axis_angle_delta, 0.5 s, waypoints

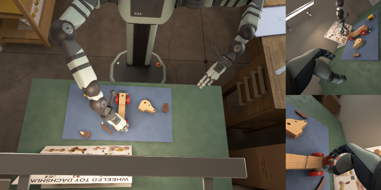R 615 -103 97, 0 -1 -100, 61 79 -1, 31, tips 12 17 104, 20 59 105, 5 61 105, -8 36 47. L 420 284 187, 26 -23 -94, -72 60 -35, 62, tips 13 -2 105, 20 -77 105, 5 -76 105, -8 -34 55. Base. Camera 795 -55 1065, -32 6 -95, -1 100 6

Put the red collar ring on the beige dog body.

right position: -0.1 0.0 -0.7; gripper: 1.6; thumb: 0.1 1.4 -0.3; index: -0.1 -0.6 -0.1; middle: 0.0 -0.8 -0.2; ring: 0.0 0.0 0.0
left gripper: 6.2; thumb: 0.0 0.0 0.0; index: 0.0 0.0 0.0; middle: 0.0 0.0 0.0; ring: 0.0 0.0 -0.1
base: 0.0 0.0 0.0
